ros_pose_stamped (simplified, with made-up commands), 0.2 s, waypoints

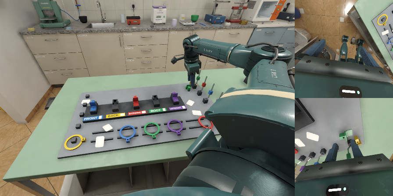R 372 -652 72, -14 -16 -98, 74 -67 0, 41. L 362 206 285, 0 0 -100, 0 -100 0, 110. Base. Head -43 40. Camera 91 -58 463, 56 -52 -64, -68 -73 0
right_pose: {position: {x: 0.3720, y: -0.6523, z: 0.0725}, orientation: {x: 0.909, y: 0.405, z: -0.094, w: 0.044}}
right_gripper: {position: 0.0411}
left_pose: {position: {x: 0.3624, y: 0.2057, z: 0.2849}, orientation: {x: 1.000, y: 0.001, z: 0.000, w: 0.000}}
left_gripper: {position: 0.1100}
base: {forward: 0.0000, left: 0.0000, turn_left: 0.000}
head: {pan: -0.752, tilt: 0.699}

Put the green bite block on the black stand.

right_pose: {position: {x: 0.3724, y: -0.6519, z: 0.0696}, orientation: {x: 0.908, y: 0.406, z: -0.094, w: 0.044}}
base: {forward: -0.0002, left: 0.0001, turn_left: 0.000}
head: {pan: -0.749, tilt: 0.698}
